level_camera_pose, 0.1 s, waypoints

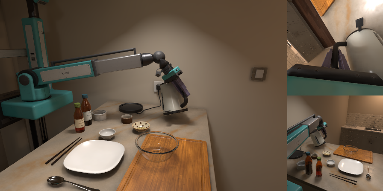R 247 299 1040, 59 79 -16, -42 47 77, 23. Camera 488, 0 28 96, 100 0 0
R562575510559579484458547577023

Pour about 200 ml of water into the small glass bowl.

R561571510558580488457543579000
